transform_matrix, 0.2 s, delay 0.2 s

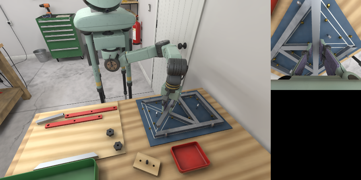R 689 209 927, 0 0 -100, -77 -64 0, 19. Base. Camera 1090 -77 1428, -75 21 -63, 28 96 -2
matrix: 0.642 -0.766 0.001 0.689 -0.766 -0.642 0.000 0.209 0.001 0.000 -1.000 0.927; gripper: 0.019
base: 0.000 0.000 0.000

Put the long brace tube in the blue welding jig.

matrix: 0.649 -0.761 0.000 0.689 -0.761 -0.649 -0.001 0.208 0.001 0.000 -1.000 0.916; gripper: 0.000
